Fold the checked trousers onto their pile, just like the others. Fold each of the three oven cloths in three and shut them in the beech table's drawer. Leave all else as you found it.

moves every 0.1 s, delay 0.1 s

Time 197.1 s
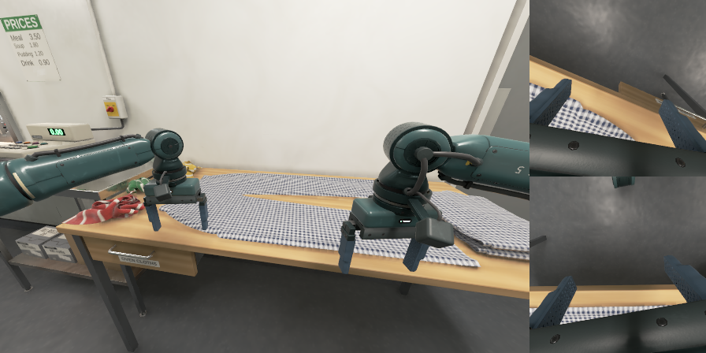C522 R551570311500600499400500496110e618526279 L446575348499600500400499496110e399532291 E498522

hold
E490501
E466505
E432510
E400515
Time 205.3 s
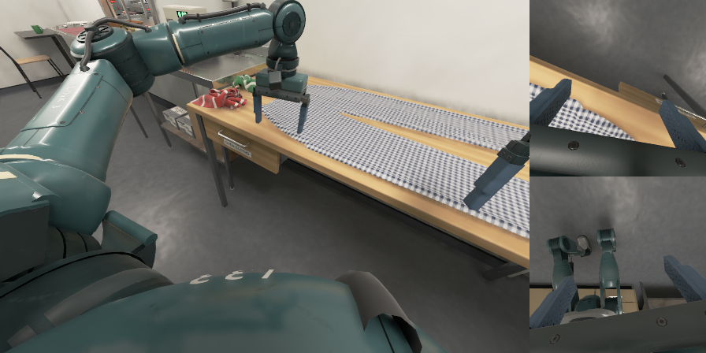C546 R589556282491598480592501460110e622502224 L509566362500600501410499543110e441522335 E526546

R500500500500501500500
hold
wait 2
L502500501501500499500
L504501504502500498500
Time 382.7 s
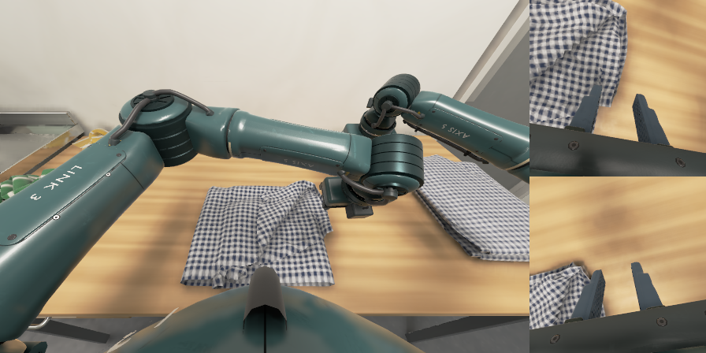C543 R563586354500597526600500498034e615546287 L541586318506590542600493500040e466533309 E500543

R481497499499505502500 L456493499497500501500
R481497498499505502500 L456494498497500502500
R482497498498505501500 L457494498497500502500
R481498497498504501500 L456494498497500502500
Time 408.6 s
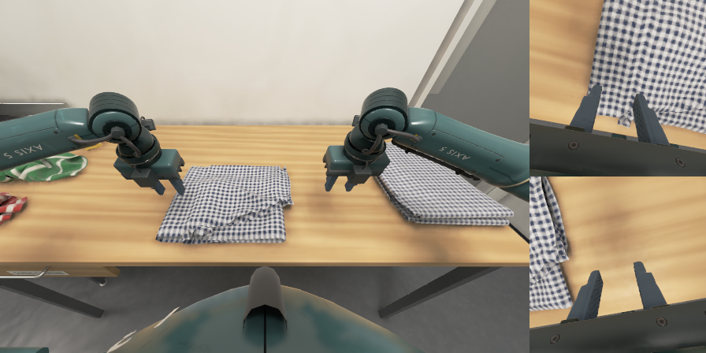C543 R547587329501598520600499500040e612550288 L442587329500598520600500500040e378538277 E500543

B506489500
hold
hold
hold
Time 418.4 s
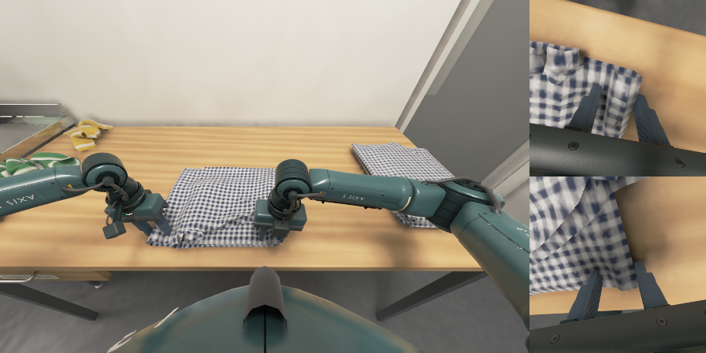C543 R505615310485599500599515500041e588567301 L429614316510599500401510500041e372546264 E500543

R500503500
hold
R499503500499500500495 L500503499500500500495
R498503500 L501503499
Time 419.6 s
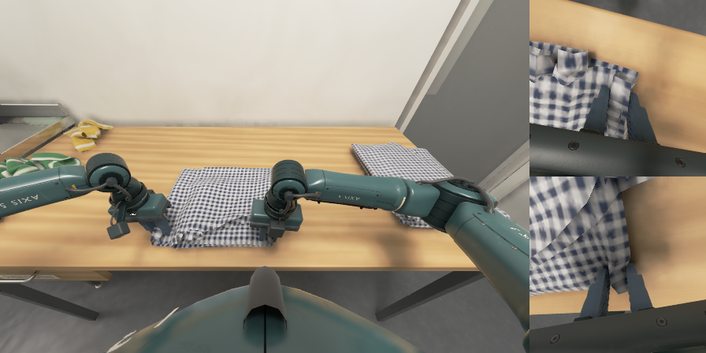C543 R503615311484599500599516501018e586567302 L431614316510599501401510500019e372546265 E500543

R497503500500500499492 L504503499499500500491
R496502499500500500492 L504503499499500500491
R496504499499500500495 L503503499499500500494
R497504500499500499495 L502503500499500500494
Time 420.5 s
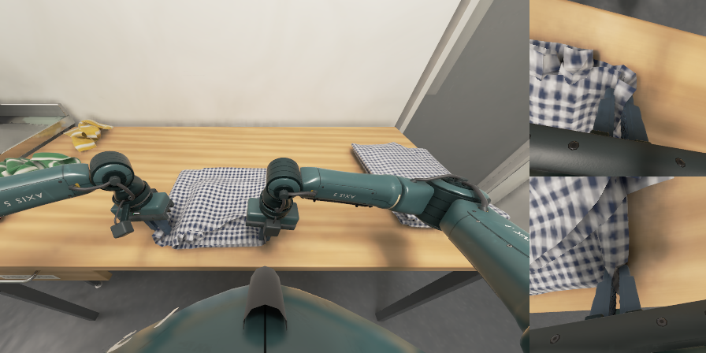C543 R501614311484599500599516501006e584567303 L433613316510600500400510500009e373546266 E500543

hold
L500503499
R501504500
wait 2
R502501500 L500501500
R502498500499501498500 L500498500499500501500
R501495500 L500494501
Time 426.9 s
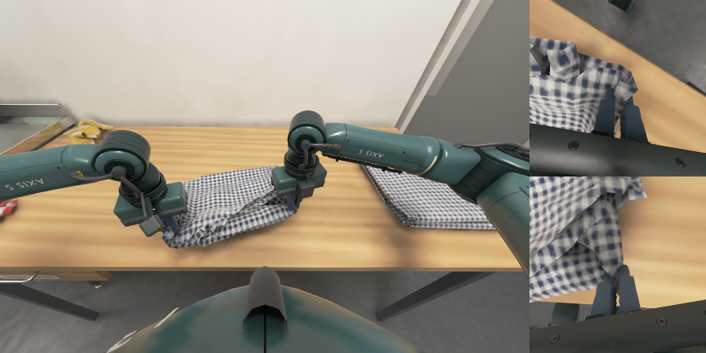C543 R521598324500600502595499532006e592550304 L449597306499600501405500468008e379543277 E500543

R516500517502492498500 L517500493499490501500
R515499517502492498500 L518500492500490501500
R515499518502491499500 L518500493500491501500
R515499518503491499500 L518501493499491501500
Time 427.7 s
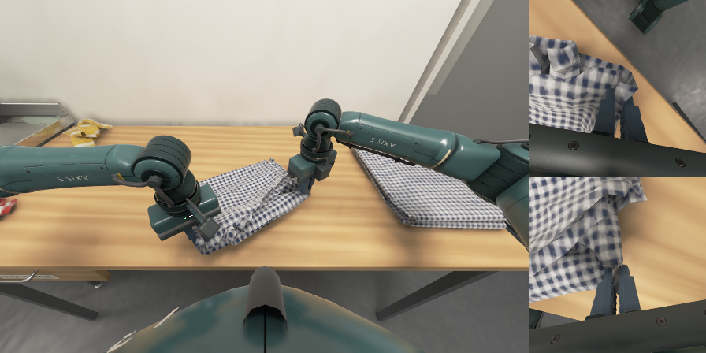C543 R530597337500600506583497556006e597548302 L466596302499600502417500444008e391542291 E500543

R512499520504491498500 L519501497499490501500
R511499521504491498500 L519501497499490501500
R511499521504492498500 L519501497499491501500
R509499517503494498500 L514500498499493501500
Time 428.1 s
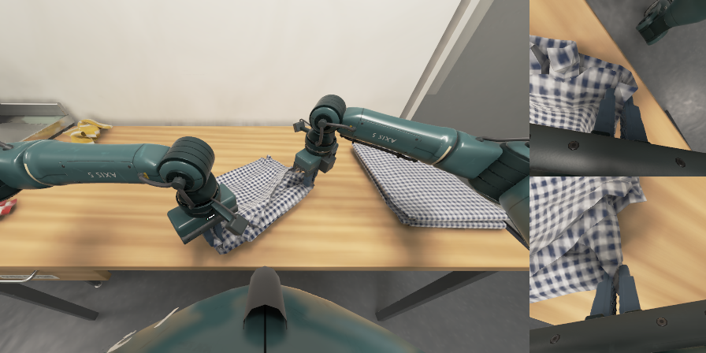C543 R534597345500600509575494566006e597548301 L475596301499600501425501434008e399543298 E500543

R507499513503496498500 L509500498499495501500
L504501498499497501500
R504500505
hold
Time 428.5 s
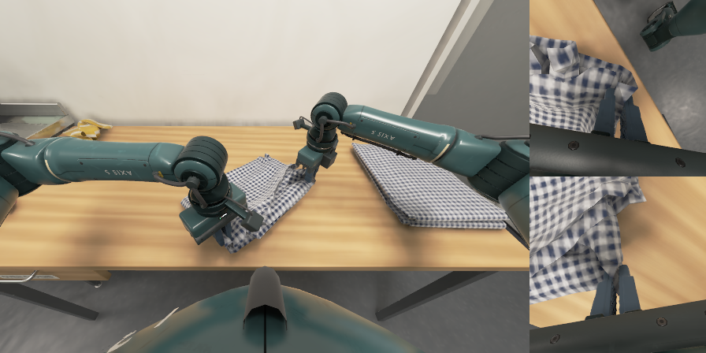C543 R535597348500599510571492570006e597547302 L479596302500600502429501430008e404543301 E500543

hold
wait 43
R504499507502498499500 L503500497499497501500
R505499512503496498500 L508500498498495502500
R507500518504494498500 L514500499498493502500
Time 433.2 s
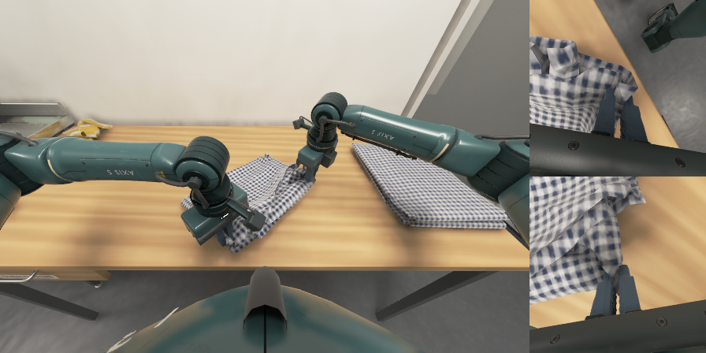C543 R535597350500599511569492572006e597547302 L480596302500600502431501428008e405543301 E500543

R507500521504493498500 L517500500498492501500
R507500523505492498500 L519500500499491501500
R506499523505491498500 L519501500498490501500
R505499523505491498500 L519501501498490501500
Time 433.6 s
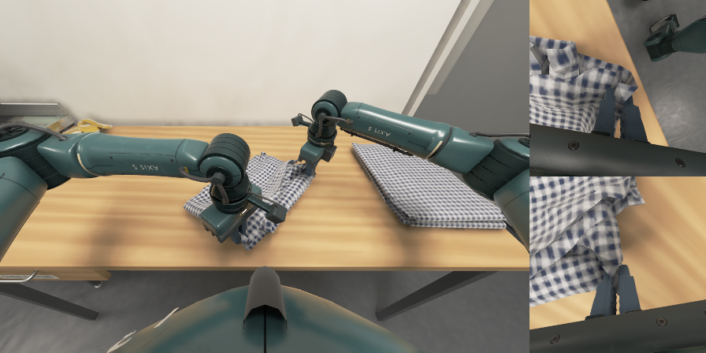C543 R537597357500599515561488579006e595547303 L488596303499600501439500421008e412543305 E500543

R505499523506492497500 L519501502498490501500
R505499523506492497500 L519501502499491501500
R504498523506492497500 L518501503499491501500
R503498524506491497500 L518501504499490501500
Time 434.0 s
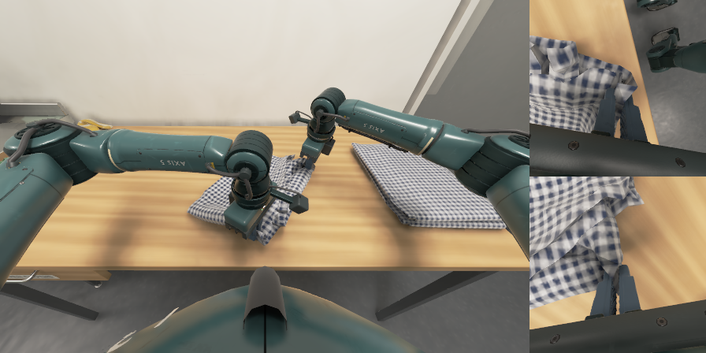C543 R537597365500598519549483585006e593546304 L496596305499600500450500413008e421544309 E500543

R503499524506492497500 L518501505498490501500
R501499523506492497500 L518501506498491501500
R500499523506492497500 L518501506499491501500
R499498523506491497500 L518501506499491501500
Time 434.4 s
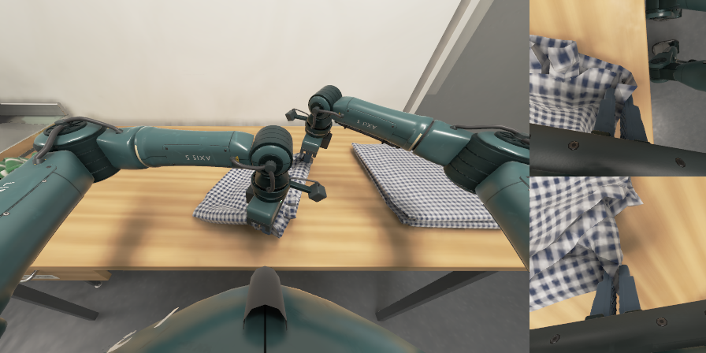C543 R537597373501597525538477590006e589546306 L504596309499600500463500407008e429544311 E500543

R499498522506492497500 L517501507499491500500
R499498523507492497500 L517501508499491500500
R499499523507492497500 L517501508499491501500
R498499523507492497500 L517502508498490501500
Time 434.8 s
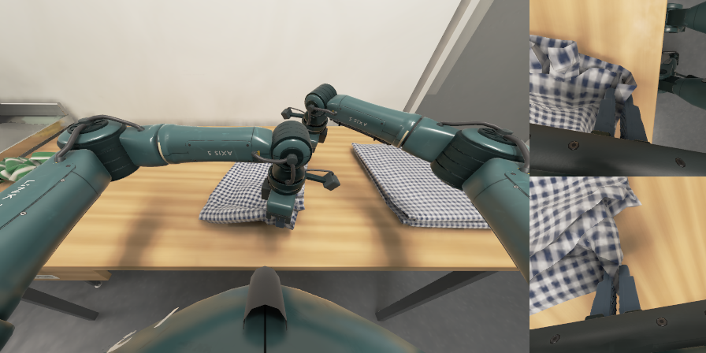C543 R536597382501595530525471592006e584546308 L512596314499600500475500403008e436544312 E500543

R498499522507492496500 L516502509498490500500
R496498522507492496500 L515501510499491500500
R495498523507492496500 L516501510499491500500
R494498522507492496500 L516501510499491501500
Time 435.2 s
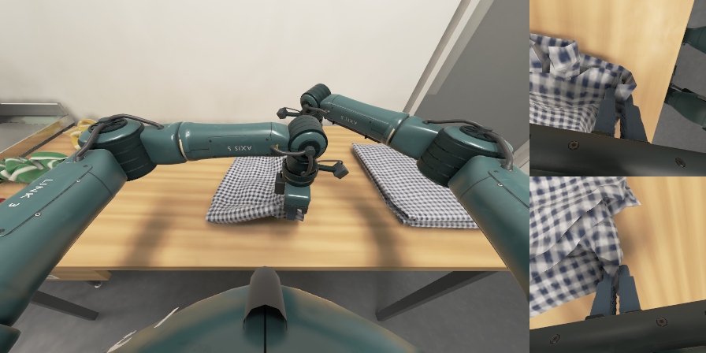C543 R534597389501593536513464592006e579545309 L518596319499600500488500401008e443544312 E500543

R494498521507492496500 L515501510499491500500
R495498518507493497500 L512501508499493500500
R496498514506495498500 L508501505498495500500
hold
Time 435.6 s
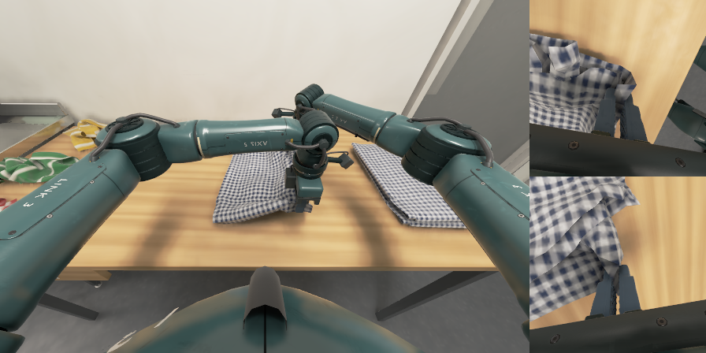C543 R531597396501591542501458591006e573545311 L523597324499600500499500400008e450544312 E500543

L502500497
hold
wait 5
R502496504 L502498496
R504494504 L503496496
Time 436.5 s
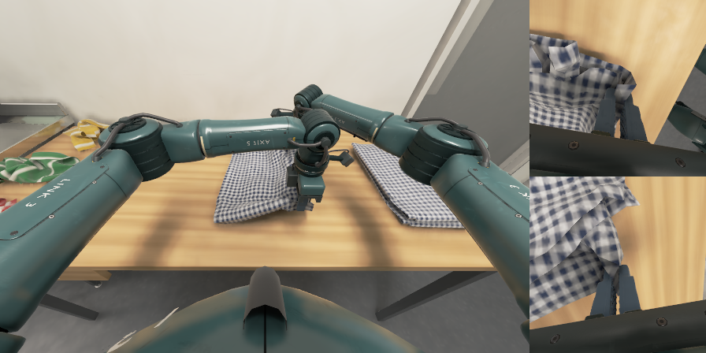C543 R530597397501590543500457590006e572546311 L524597325499600500500500400008e451543312 E500543

R505492504 L504493496
R506490504 L505491495
R506489503 L506490495
R506489503503500500500 L506490495498499499500
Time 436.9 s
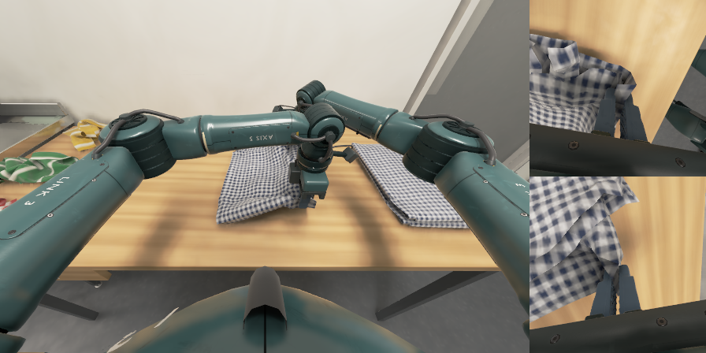C543 R532594397501590543500457590006e573544311 L525593325499600500500500400008e452542312 E500543

R505489504 L505490495
R505489504 L505490495
R505491503 L505492495
R505493503 L504494495
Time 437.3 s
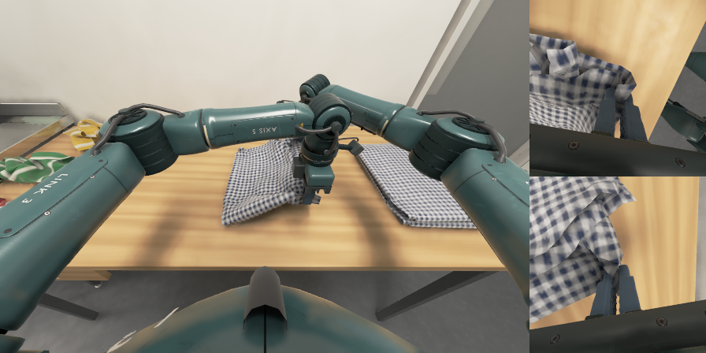C543 R534591396501590543500457590006e575543310 L527589325500600500501500400008e454540312 E500543

hold
R501497504
hold
hold
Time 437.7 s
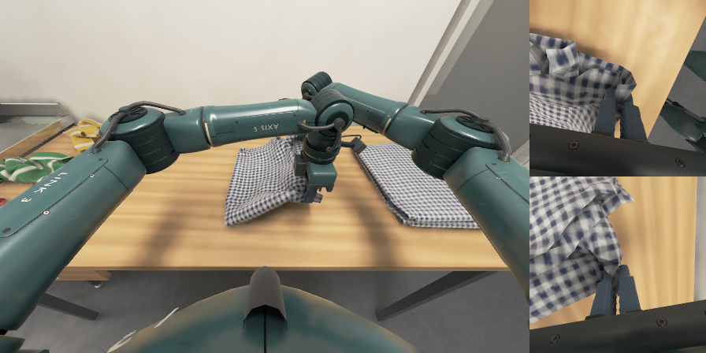C543 R534590396501590543500457590006e575542310 L528588325500600500501500400008e454539311 E500543

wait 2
B500497500
B500493500
B500489500
B500486500
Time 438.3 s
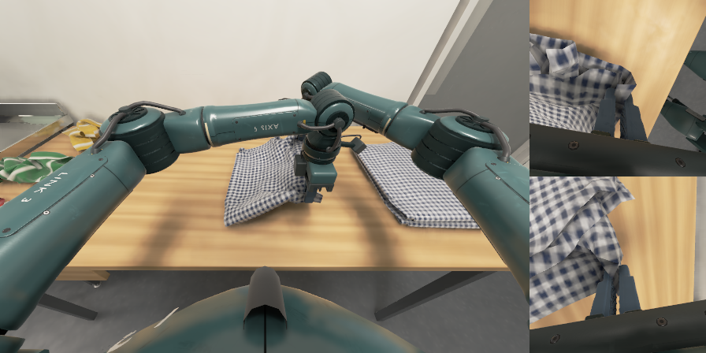C543 R534590396501590543500457590006e575542310 L528588325500600500501500400008e454539311 E500543

B500482500
B500478500
B500475500
B500472499
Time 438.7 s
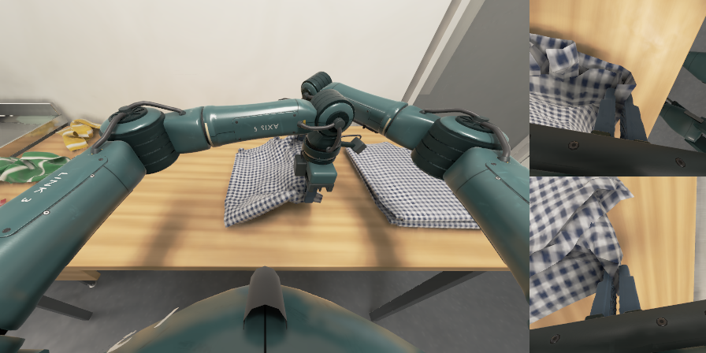C543 R534590396501590543500457590006e574542310 L528588325500600500501500400008e453539311 E500543

B500470499
B500468500
B500465500
B500463500
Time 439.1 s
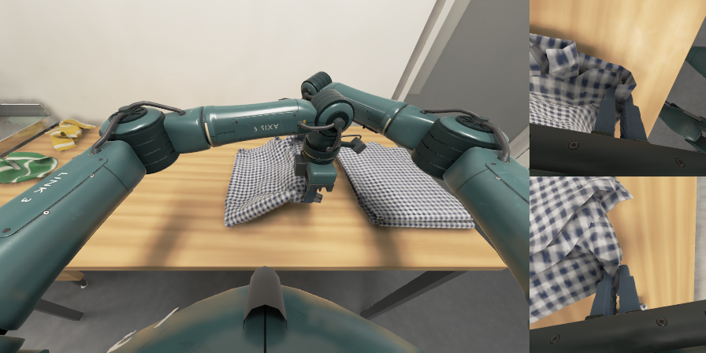C543 R534590396501590543500457590006e573542310 L528588325500600500501500400008e452539311 E500543

B500463499
B500461500
B500461500
B500460500
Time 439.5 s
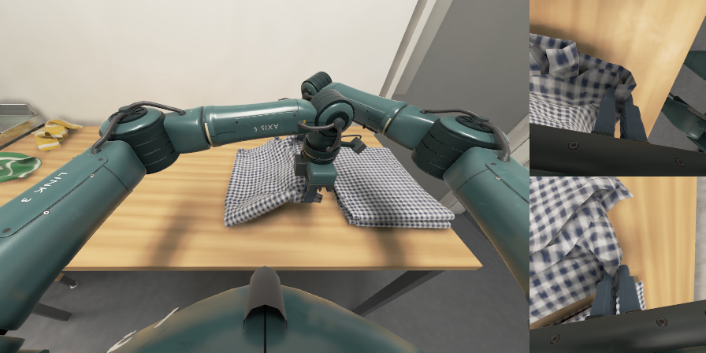C543 R534589396501590543500457590006e573542310 L528588325500600500501500400008e452539311 E500543

B500462499
B500462499
B500463500
B501465500
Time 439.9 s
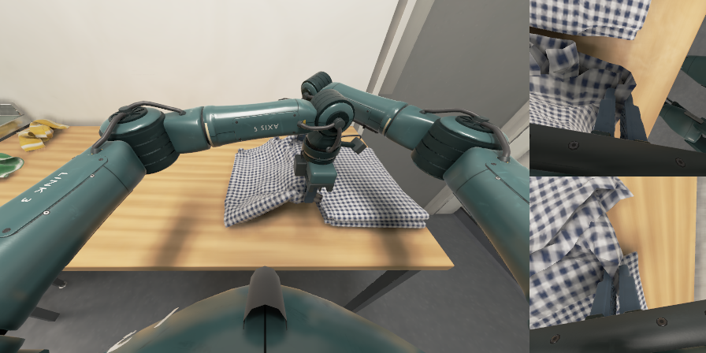C543 R534590396501590543500457590006e573542310 L528588325500600500501500400008e452539311 E500543

B501466500
B500468499
B500471500
B500474500
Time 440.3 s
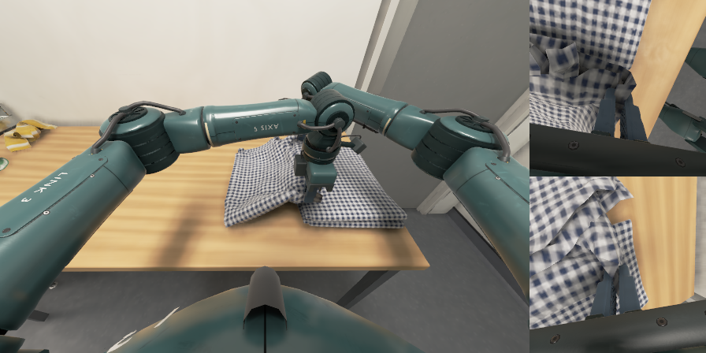C543 R534590396501590543500457590006e573542310 L528588325500600500501500400008e452539311 E500543

B500477500
B500480499
B500483500
B500487500
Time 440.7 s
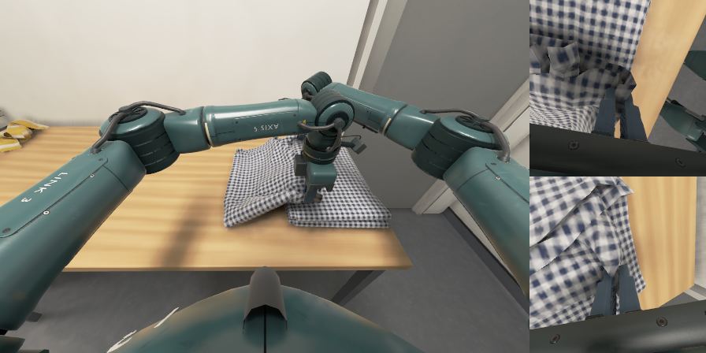C543 R534589397500590543500457590006e574542310 L527588325500600500501500400008e453539311 E500543

B500491500
B500495500
hold
hold
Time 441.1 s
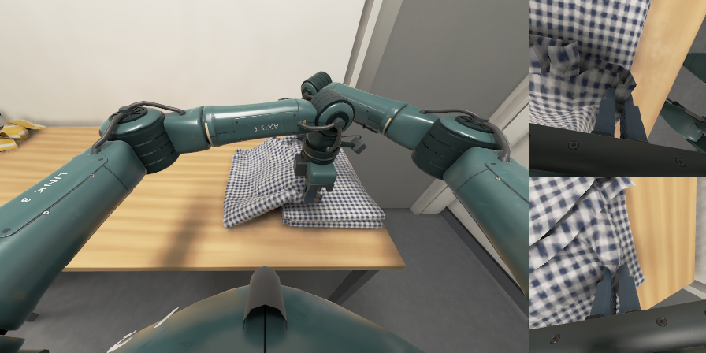C543 R534590396500590543500457590006e575542310 L527588325500600500501500400008e454539311 E500543

hold
hold
R500500500500500500500 L500500500500500500500
hold
hold
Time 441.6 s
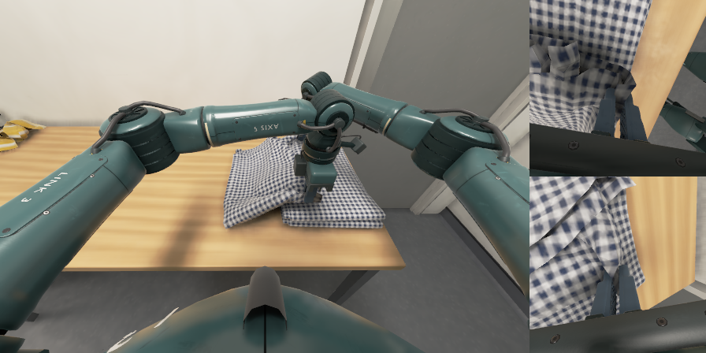C543 R534590396500591542500458591006e575542310 L527588325500600501501501400008e454539311 E500543

hold
hold
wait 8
B500499500
B500495500
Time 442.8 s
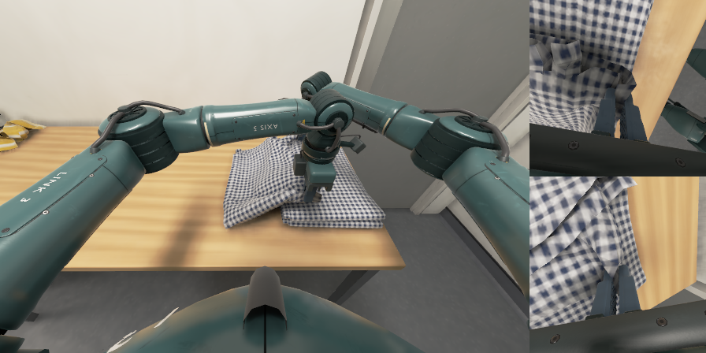C543 R534590396500591542500458591006e575542310 L527588326500600501501501400008e454539311 E500543

B500488500
B500481500
B500475500
B500471500
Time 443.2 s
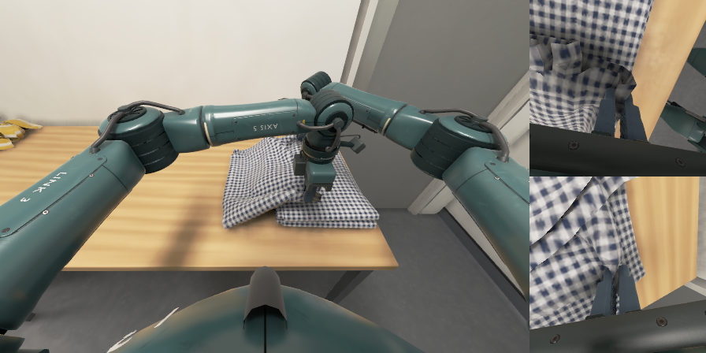C543 R534590396500591542500458591006e574542310 L527588326500600501501501400008e453539311 E500543

R502499502 B501468500
B501466500
B500465500
B500465500
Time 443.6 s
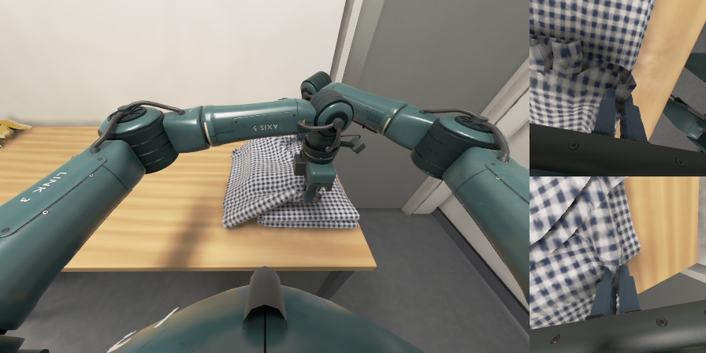C544 R534590396500591542500458591006e573542310 L527588326500600501501501400008e452539311 E500543

B500468500
B500472500
B500477500
B500483500
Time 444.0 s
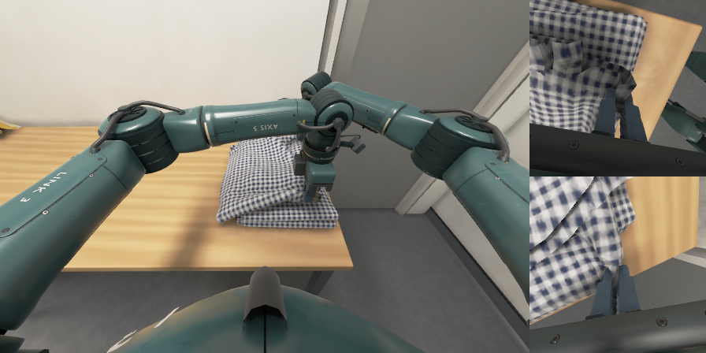C543 R534590396500591542500458591006e574542310 L527588326499600501501501400008e453539311 E500543

B500489500
hold
hold
hold
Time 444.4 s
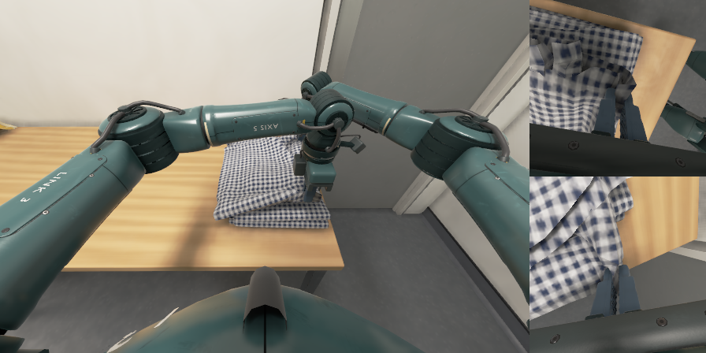C543 R534590396500591542500458591006e575542310 L527588326499600501501501400008e454539311 E500543

hold
hold
hold
hold
R500500500500500500500 L500500500500500500500
